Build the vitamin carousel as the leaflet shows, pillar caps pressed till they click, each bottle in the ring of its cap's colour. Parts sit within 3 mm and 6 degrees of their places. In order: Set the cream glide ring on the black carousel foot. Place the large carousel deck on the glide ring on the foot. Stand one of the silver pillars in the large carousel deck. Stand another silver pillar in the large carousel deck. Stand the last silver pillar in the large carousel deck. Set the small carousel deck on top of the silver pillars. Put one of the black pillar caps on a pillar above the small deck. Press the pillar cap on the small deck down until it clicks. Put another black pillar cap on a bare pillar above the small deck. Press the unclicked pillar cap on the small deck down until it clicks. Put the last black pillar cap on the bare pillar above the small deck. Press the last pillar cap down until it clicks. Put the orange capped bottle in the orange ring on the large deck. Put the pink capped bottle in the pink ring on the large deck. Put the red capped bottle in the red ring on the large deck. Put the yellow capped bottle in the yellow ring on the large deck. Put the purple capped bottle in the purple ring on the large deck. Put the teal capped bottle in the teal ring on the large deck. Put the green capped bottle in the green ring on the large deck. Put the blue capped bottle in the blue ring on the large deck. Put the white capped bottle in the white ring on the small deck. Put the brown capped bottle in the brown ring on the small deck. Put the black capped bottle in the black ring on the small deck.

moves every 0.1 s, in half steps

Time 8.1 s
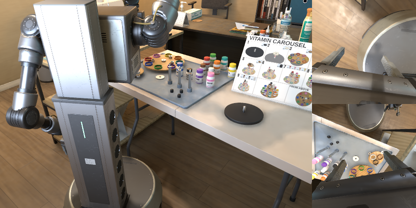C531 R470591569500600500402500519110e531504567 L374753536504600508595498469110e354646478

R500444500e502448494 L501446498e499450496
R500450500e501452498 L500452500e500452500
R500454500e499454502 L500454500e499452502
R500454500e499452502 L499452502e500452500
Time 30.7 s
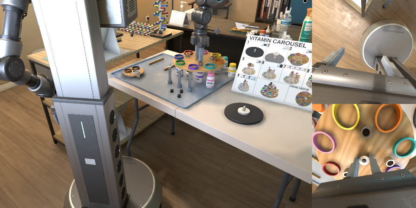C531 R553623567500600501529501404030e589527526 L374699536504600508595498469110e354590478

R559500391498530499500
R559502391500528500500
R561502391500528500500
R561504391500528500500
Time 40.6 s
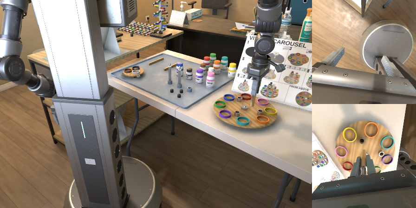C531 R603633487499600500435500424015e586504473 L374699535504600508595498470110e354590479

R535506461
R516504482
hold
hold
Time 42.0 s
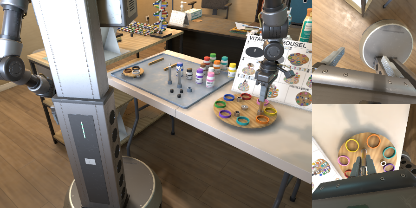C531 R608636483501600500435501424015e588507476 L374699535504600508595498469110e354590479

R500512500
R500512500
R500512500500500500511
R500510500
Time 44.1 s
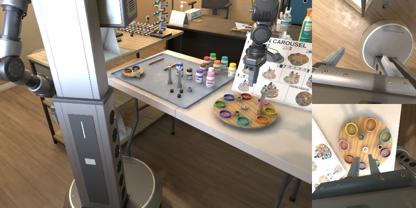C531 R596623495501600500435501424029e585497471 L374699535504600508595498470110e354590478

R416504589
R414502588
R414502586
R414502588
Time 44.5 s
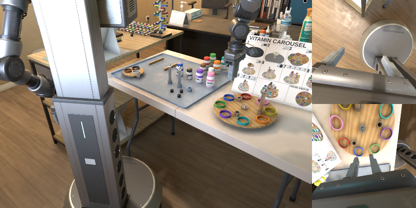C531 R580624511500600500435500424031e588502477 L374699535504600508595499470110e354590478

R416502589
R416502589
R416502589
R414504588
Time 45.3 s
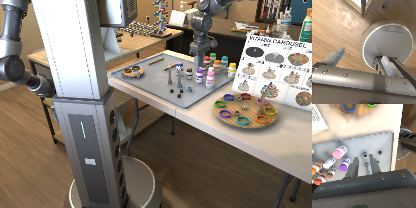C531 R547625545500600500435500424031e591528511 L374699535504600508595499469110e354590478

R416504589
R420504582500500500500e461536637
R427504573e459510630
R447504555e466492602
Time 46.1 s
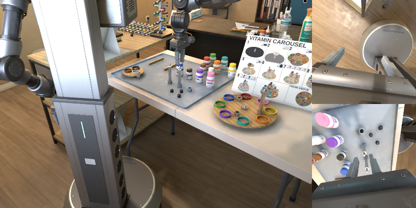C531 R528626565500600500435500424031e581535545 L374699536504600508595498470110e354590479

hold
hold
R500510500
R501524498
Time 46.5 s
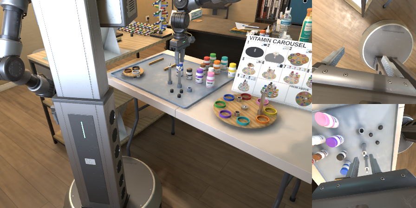C531 R527626565500600500435500424031e581536545 L374699536504600508595498470110e354590479

R501550498
R499568497
R500578500
R500574500
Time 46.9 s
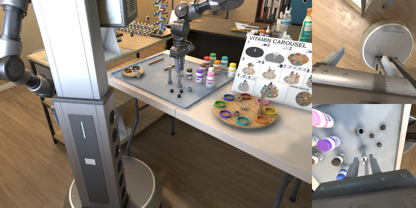C531 R527638565500600500435500424031e579543544 L374699536504600508595498470110e354590479

R500556500
R501534498
R500516500
hold
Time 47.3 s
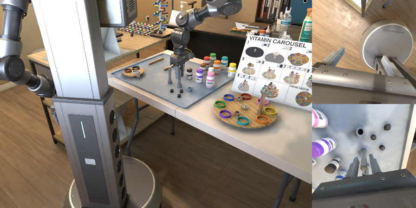C531 R528646565500600500435500424031e578547543 L374699535504600508595498470110e354590479

hold
R500500500500500500469
hold
hold
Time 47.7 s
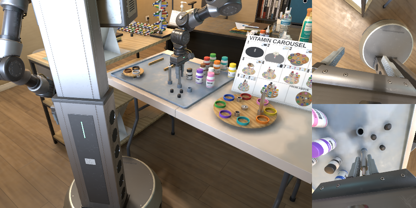C531 R528646565500600500435500424016e578547543 L374699536504600508595498469110e354590479

hold
R500496500
R500486500e502488507
R500470500
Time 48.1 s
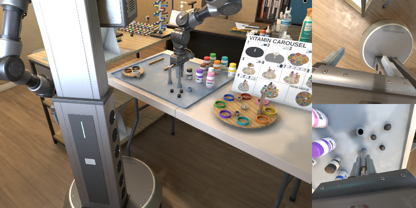C531 R528645565500600500435500424015e578547543 L374699536504600508595498470110e354590479

R501444498
R505420491
R521412473
R541422450
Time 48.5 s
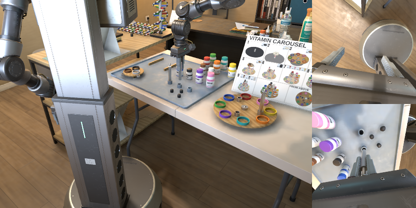C531 R529632563500600500435500424015e581539542 L374699536504600507595498470110e354590478

R559450426
R569478413
R574498404
R576506404
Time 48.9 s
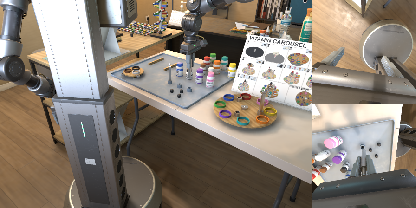C531 R541626548500600500435500424015e590530521 L374699536504600508595498469110e354590478

R572510403
R570510403
R568510402
R567508401
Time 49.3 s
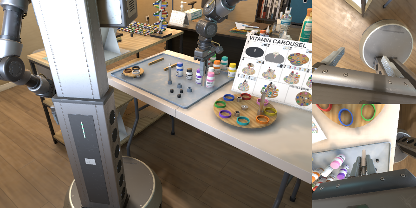C531 R555628530500600500435500424015e592520497 L374699536504600508595498470110e354590478

R563508398
R562508396
R561510398e482448429
R561510398e480458437
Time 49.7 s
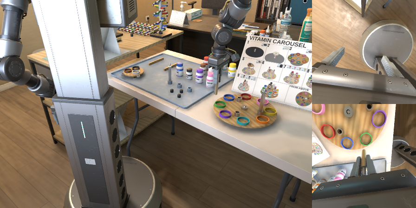C531 R567630510500600500435500424015e589509481 L374699535504600508595498470110e354590478

R560510397
R556508394
R552508401
R547508412
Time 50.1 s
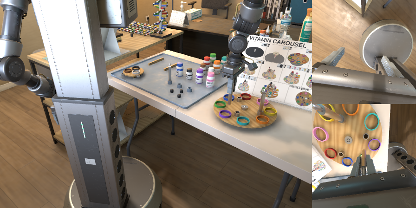C531 R578632491500600500435500424015e586502473 L374699535504600508595498470110e354590478

R532508437
R521508460
R508506482
hold
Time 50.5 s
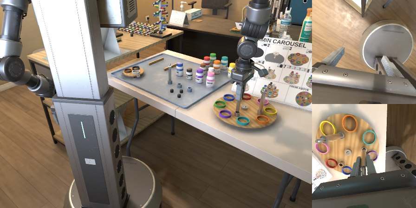C531 R583634482500600500435500424015e586502472 L374699535504600508595499469110e354590478

hold
hold
R499500502
R501504503
R501508503
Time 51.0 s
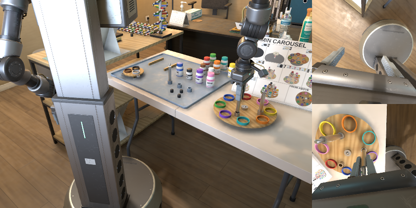C531 R583634482500600500435500424015e586502472 L374699535504600508595498469110e354590478

R499512502
R499512502
R499512502
R500512500
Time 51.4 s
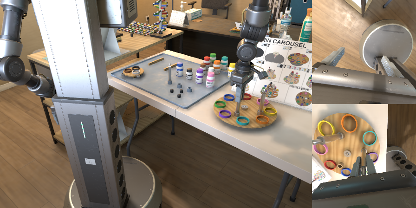C531 R583636482500600500435500424015e587504474 L374699535504600508595498469110e354590478

R500512500e508514521
R500512500
R500514500
R500512500498500499511
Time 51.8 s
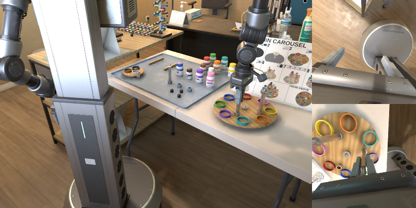C531 R583639482500600500435500424015e588506477 L374699536504600508595498469110e354590478

R500508500
R500504500e504502514
Re503502509
hold
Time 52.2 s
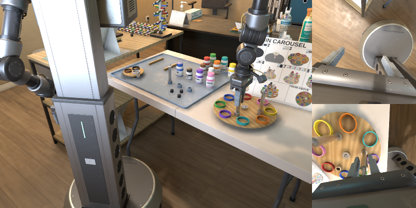C531 R583640482500600499435500424026e589507479 L374699535504600508595498470110e354590478

hold
hold
hold
hold
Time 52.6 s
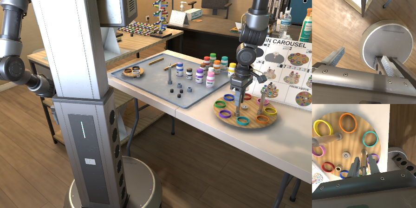C531 R583640482500600499435500424026e589508479 L374699536504600508595498470110e354590479

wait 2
R500486500
R500470500
R499442502
R497418503
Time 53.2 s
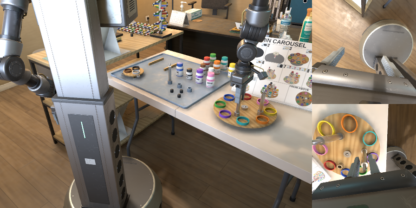C531 R583635482500600499435500424026e587502476 L374699536504600508595499470110e354590479

R493404517500496500500
R487408536502494501500
R477436566502490501500
R469466593500490500500
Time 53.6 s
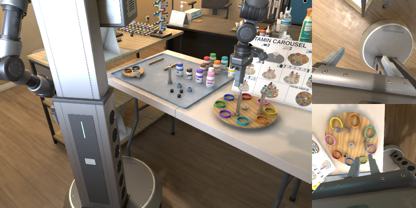C531 R581618488501600500438500422026e582488469 L374699535504600508595498469110e354590479

R461492609500490500500
R460504615500490500505
R454508613500488500500
R448508612500488500500
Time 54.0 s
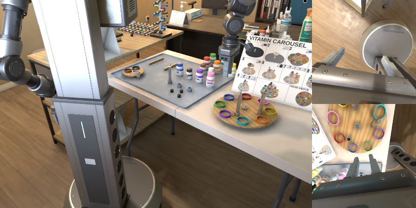C531 R574618506501600500442500418030e587495477 L374699536504600508595499470110e354590479

R444508610500488500500
R444508606500490500500
R438510604499490502500
R435510601500490500500
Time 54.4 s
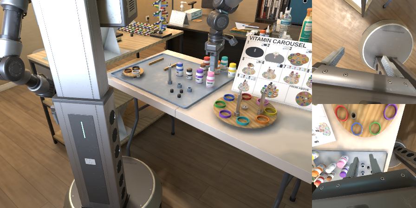C531 R564619526501600500449500414031e591511490 L374699535504600508595498469110e354590479

R431510600500488500500
R427508599500488500500
R424510596500488500500e486588624
R421512591500490500500e476568635
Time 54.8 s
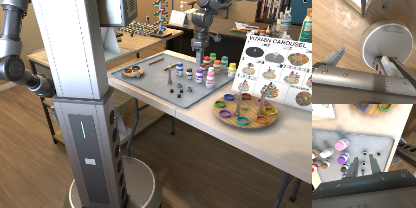C531 R549621548500600500456500410031e591530510 L374699536504600508595499469110e354590479

R418512587500490500500e469544645
R413510584498490499500e460528653
R410510581498488499500e450512654
R408512578500488500500e438500650
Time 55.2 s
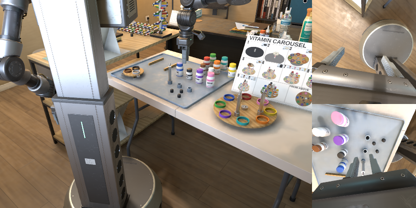C531 R532623564500600500462500407031e584537538 L374699535504600508595499470110e354590478

R413512571500490500500e435484639
R421512563500492500500e434478624
R442508545500494500500e448482586
R462508528500494500500
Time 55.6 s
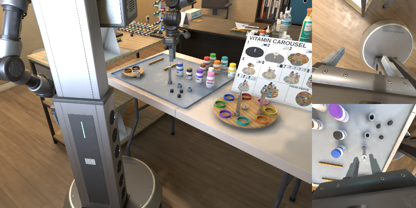C531 R517625576500600500468500405031e571533562 L374699536504600507595498470110e354590478

R484506512
R495504503
hold
hold
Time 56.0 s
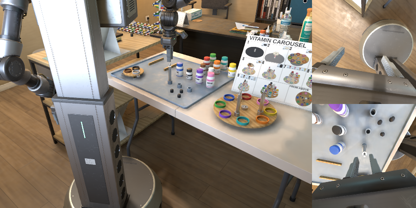C531 R515626577500600500469500405031e569534564 L374699535504600508595499469110e354590479

hold
R498510499
R499524497
R499548497
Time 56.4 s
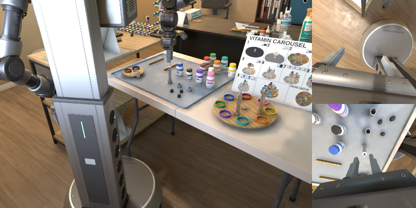C531 R515628577500600500469500405031e569535564 L374699536504600508595498470110e354590479

R501566498502500501500
R500576500
R501574498
R500556500
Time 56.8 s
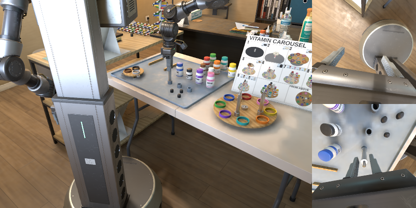C531 R515641577500600500469500405031e567544562 L374699536504600508595498470110e354590479

R500536500
R500516500
hold
hold
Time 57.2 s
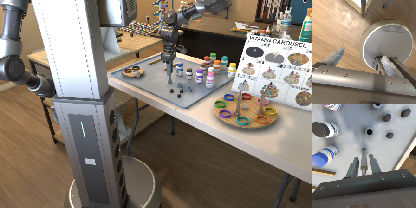C531 R515646577500600500469500405031e567547561 L374699536504600508595498470110e354590479

R500498500500500500469
hold
hold
hold
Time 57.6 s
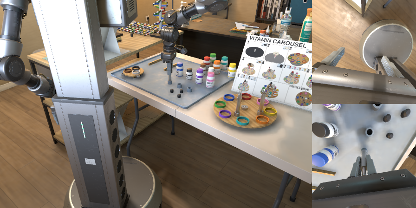C531 R515646577500600500469500405015e567547561 L374699536504600508595498469110e354590479

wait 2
R500498500
R500488500
R500472500
R503442497e515460507
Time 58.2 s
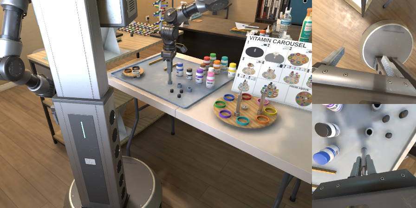C531 R515643577500600501469501405015e567546561 L374699536504600508595498469110e354590479

R509418490e522446503
R529410475e536436484
R549422459
R569454440
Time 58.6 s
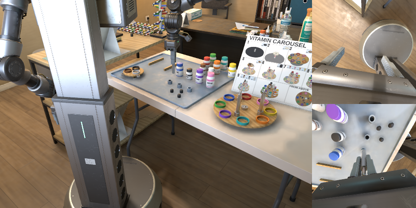C531 R521627572500600501469501405015e574535558 L374699536504600507595498470110e354590478

R583484428
R592502422
R594508421
R592510422
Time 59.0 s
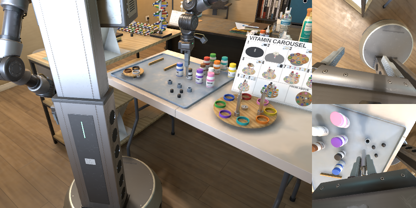C531 R539627557500600500469500405015e586531535 L374699536504600508595499469110e354590478

R592510422
R594510422
R594510421
R592510422
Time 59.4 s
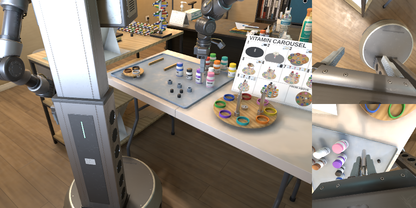C531 R556629543500600500469500405015e592524510 L374699535504600508595498470110e354590478

R594508422
R594508422500500500500
R594508421
R594510421
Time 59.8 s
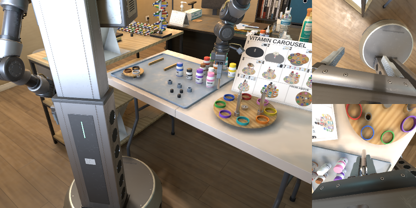C531 R574631528500600500469500405015e591516491 L374699535504600508595498470110e354590478

R594510422e487470435 Le500500500
R587510429
R579508435
R557508451
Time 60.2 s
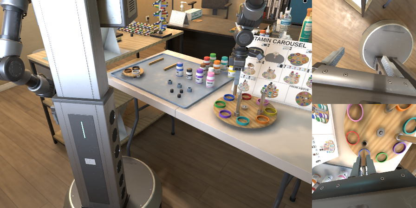C531 R589633516500600501469500405015e589511481 L374699535504600508595498470110e354590478

R537506468
R517504486
hold
hold
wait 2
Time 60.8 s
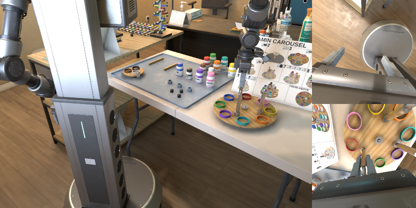C531 R594634512500600500469500405015e589511480 L374699535504600508595498469110e354590478

hold
R499502504
R499506504
R501510504
R499510502
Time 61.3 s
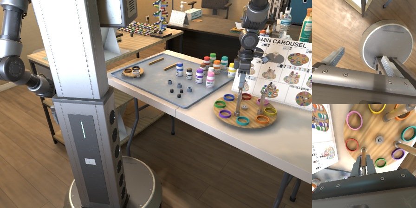C531 R594635512500600500469500405015e589511481 L374699535504600508595498470110e354590478

R499512502
R500512500
R500512500
R500512500
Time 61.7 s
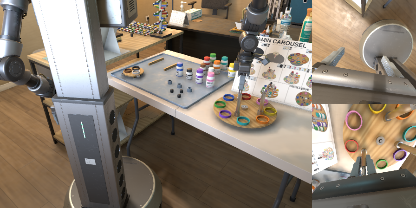C531 R594638512500600500469500405015e590513483 L374699535504600508595498470110e354590478

R500512500
R500512500500500500511
R500508500
hold
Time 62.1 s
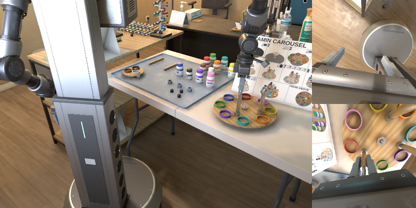C531 R594640512500600500469500405025e590514484 L374699535504600508595498470110e354590478

R500502500
hold
hold
hold
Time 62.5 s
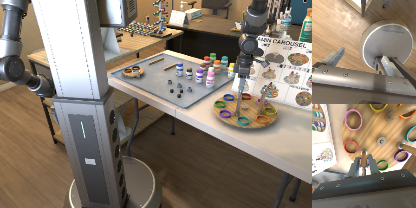C531 R594640512500600500469500405026e590514485 L374699535504600508595498470110e354590478

hold
hold
hold
hold
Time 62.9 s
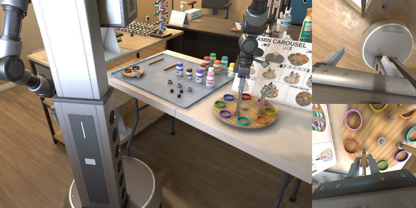C531 R594640512500600500469500405026e590514485 L374699535504600508595498470110e354590478

R500486500
R498468499
R497440501
R488422505
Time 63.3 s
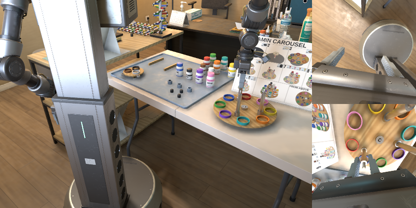C531 R594633512500600500469500405026e589511481 L374699536504600508595499470110e354590478

R464424520500496500500e486474458
R436442537500494500500e493494481
R412472554500492500500
R399496563500492500500
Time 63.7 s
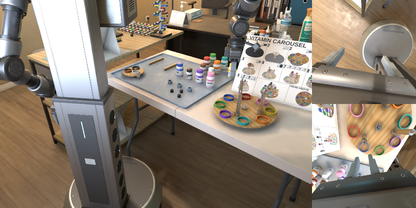C531 R581623519500600501473501404026e588508476 L374699535504600508595498470110e354590479

R392512565499492502500
R392516565499492502500
R396516566500492500500
R395516568500490500510
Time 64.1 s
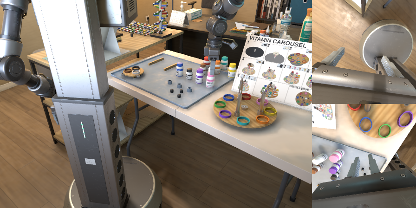C531 R561626532500600501478501402026e591516491 L374699535504600508595499470110e354590479

R397516568500490500500
R397516568499492502500
R396518570500492500500e482564650
R398518571498492499500
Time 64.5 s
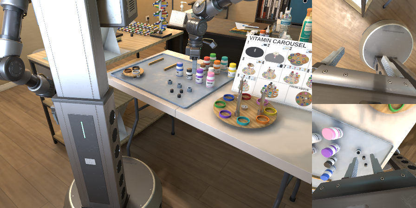C531 R541629545500600501484500401036e591528516 L374699536504600508595499469110e354590479

R399518573500490500500
R399518575500490500500
R401520576500492500500
R403520576500492500500
